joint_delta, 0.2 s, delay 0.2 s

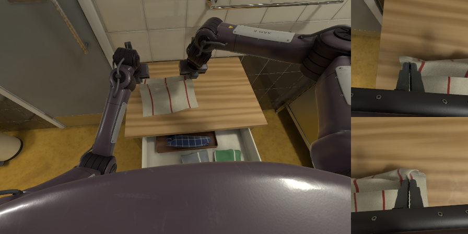R joints 88 32 -100 85 -62 -18 139, 621 -126 259, 41 5 -91, 3 -100 -4, 2. L joints 24 0 -19 91 5 -90 14, 620 109 258, 41 0 -91, 0 -100 0, 2. Torso joints 766. Base. Camera 121 -8 783, 47 -5 -88, -11 -99 0

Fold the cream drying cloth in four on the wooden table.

R500471500433507522473501 L535486514446492516490501 T499 B500500500
